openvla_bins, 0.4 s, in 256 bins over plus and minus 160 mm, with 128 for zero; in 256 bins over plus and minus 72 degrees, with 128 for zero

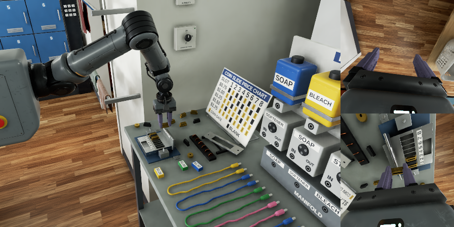R -24 47 1252, 1 86 51, -96 16 -24, 31. L -864 8 1475, 1 86 51, -93 19 -31, 94. Base. Camera 786, -1 -86 -51

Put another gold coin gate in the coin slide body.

100 161 123 127 118 122 0 128 128 128 128 128 128 255 128 128 128
